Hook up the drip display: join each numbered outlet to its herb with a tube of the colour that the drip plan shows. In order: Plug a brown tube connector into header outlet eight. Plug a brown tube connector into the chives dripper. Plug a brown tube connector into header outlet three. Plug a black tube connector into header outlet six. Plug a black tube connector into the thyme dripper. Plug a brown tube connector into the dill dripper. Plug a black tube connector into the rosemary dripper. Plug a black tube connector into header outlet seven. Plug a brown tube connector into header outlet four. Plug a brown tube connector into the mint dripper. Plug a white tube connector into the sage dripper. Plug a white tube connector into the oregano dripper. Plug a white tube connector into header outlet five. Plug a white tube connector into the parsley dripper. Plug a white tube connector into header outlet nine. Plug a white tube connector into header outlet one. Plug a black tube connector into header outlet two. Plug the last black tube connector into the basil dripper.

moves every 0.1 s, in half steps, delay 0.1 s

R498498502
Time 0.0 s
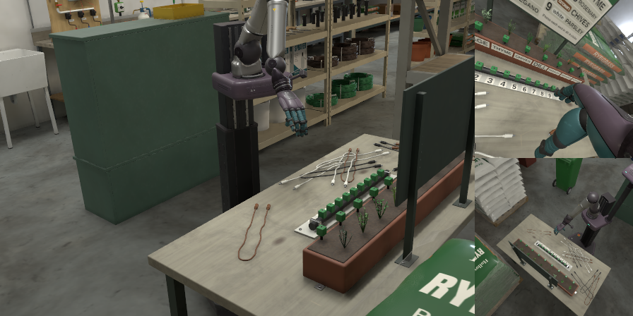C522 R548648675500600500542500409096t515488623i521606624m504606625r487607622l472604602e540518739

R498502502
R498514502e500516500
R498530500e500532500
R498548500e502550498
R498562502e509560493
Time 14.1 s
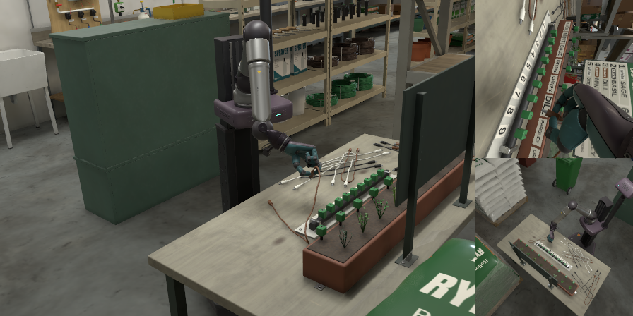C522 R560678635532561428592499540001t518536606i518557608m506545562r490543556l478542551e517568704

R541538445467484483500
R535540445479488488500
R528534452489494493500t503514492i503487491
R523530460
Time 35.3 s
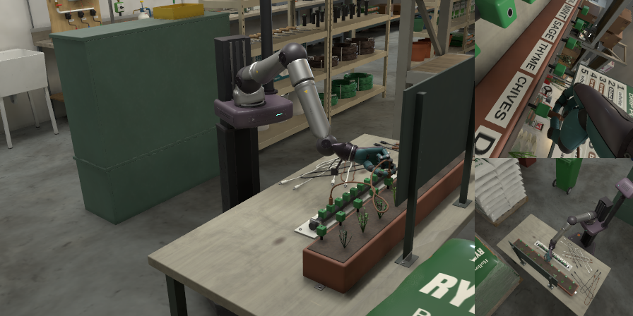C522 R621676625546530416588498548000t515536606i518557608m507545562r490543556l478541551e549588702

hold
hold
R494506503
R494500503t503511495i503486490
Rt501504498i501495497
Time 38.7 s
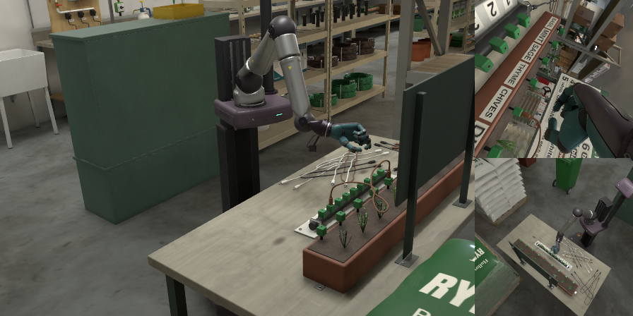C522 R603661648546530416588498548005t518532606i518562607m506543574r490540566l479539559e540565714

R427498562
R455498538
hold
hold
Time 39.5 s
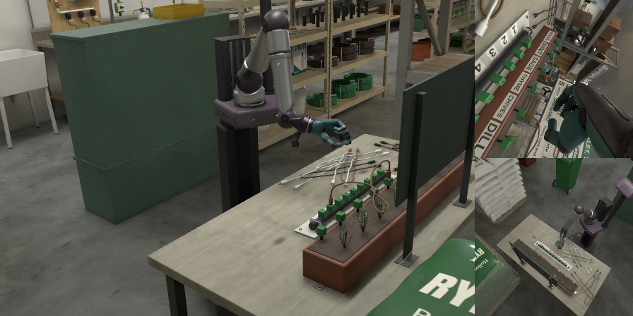C522 R590661660546530416588498548006t518532606i518562608m506543575r490540566l478539560e535560717

B499512532
B498518547
B497522559
B497525567
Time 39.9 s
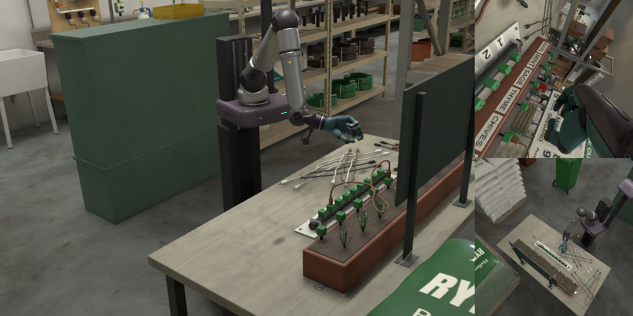C522 R607661672555530422582498557006t518532606i518562608m506543575r490540566l478539560e545560722

B496527571
B496526570
B497524564
B498520554
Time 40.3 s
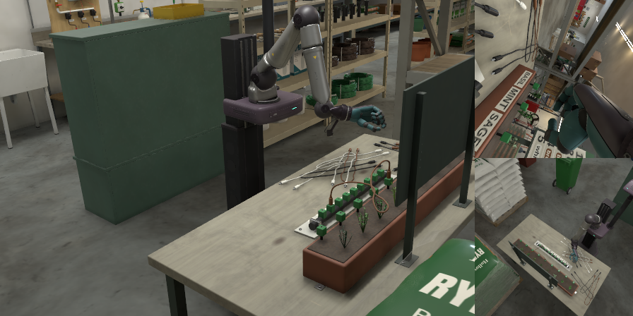C522 R637661702569530434569498572006t518532606i518562608m506543575r490540566l478539560e565560738

B498515540
B499508524
hold
hold
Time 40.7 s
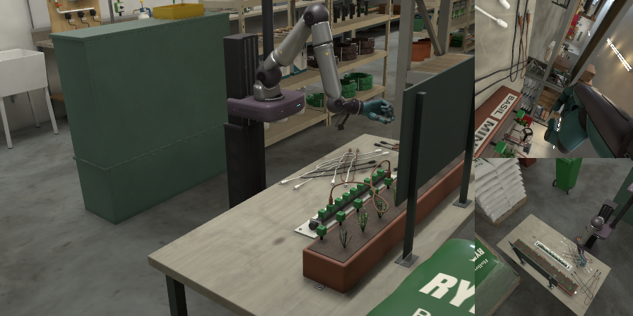C522 R650661720576530442561498579006t518532606i518562608m506543575r490540566l478539560e576560750

hold
hold
hold
hold
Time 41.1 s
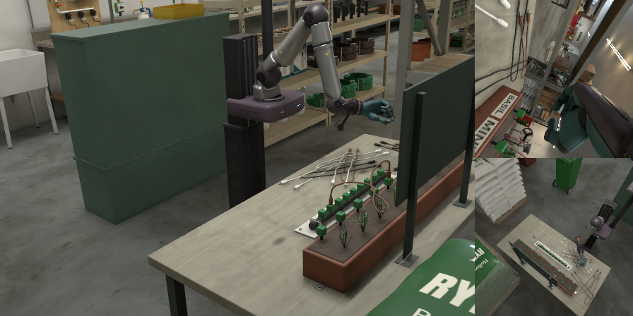C522 R649661719576530442562498579006t518532606i518562608m506543575r490540566l478539560e576560750

hold
R512498523504500504500
R524498544507500511500
R535500559516498521500
R535502559522498530500
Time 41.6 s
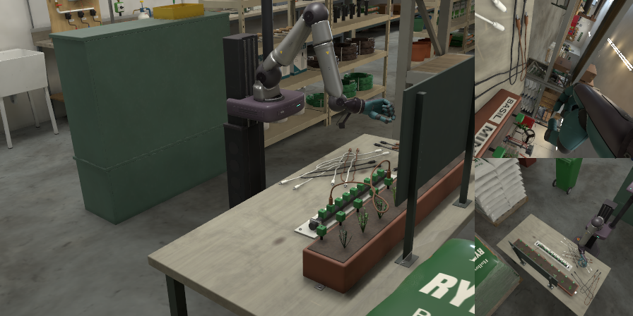C522 R652661723575534443561498579006t518532606i518562608m506543575r490540566l478539560e576559752

R532506553527496536500
R528510548529496539500
R527514542529496541500
R525518540529496541500
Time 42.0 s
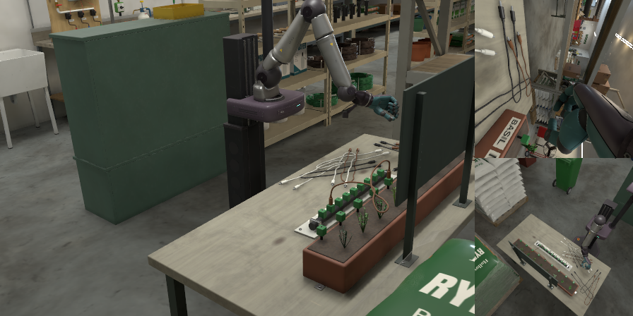C522 R658664733566558452560498580006t518532606i518562608m506543575r490540566l478539560e574555758

R525520538529496541500
R523522538529498541500
R523524538529498541500
R523524538529498541500
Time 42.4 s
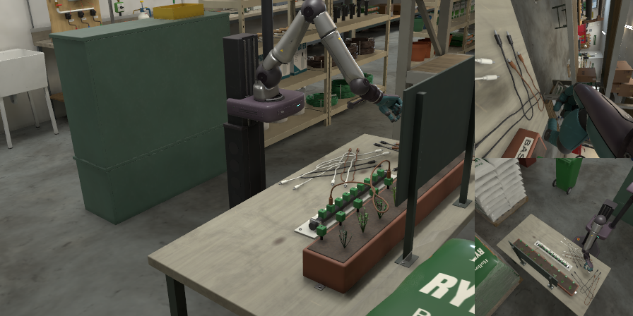C522 R661668739553576463559498581006t518532606i518562608m506543575r490540566l478539560e575555759

R523526538529498541500
R525526538529496543500
R523526538527496542500
R523526538526498544500
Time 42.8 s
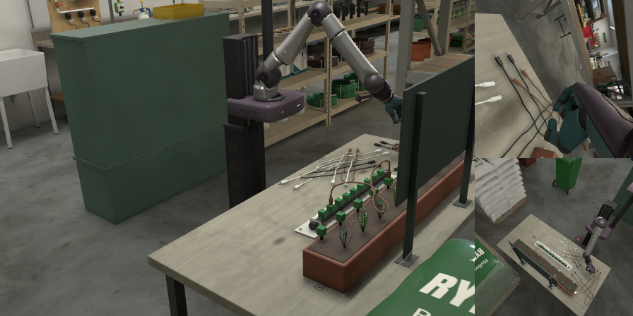C522 R665673746535591478557498582006t518532606i518562608m506543575r490540566l478539560e582559761

R521526538527498542500
R521526538527498542500
R521528538527498542500
R521530538527496542500
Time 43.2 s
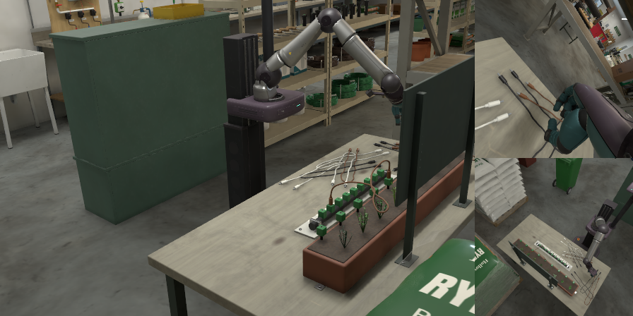C522 R669678753509599494556499583006t518532606i518562608m506543575r490540566l478539560e595569765

R521534536527496542500
R519538532527496542500
R516542527527498542500
R514546525527498542500
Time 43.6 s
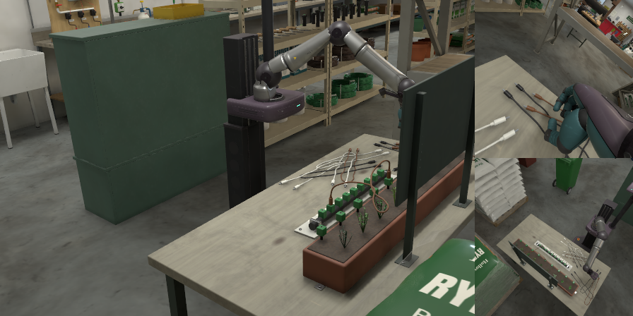C522 R672684759488599508554500584006t518532606i518562608m506543575r490540566l478539560e602580765

R512558523525498538500
R512570523521496534500
R510576523514498523500
R508570519
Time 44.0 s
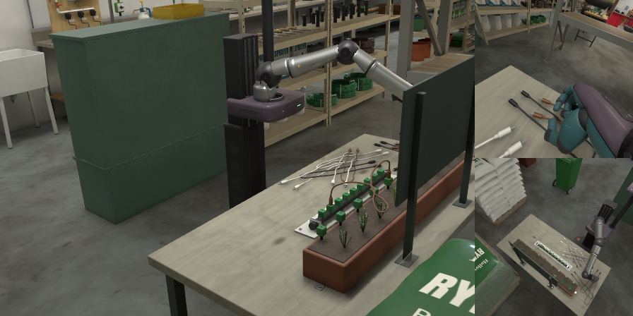C522 R673693763467592520553500585006t518532606i518562608m506543575r490540566l478539560e610599762

R505548514504500504500
hold
hold
hold
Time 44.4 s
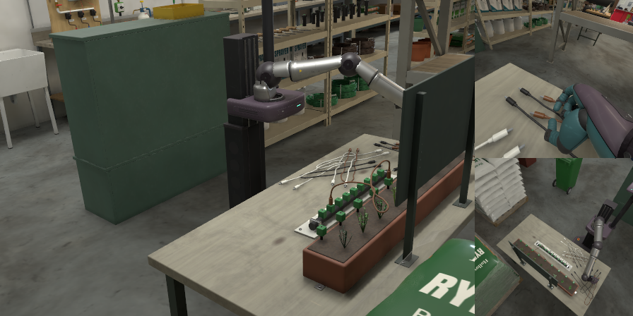C522 R675701765463590522553500585006t518532606i518562608m506543575r490540566l478539560e613611762

hold
R487512511500494500500
R476526522500490500500
R471538530500486500500
R472538528500486498500
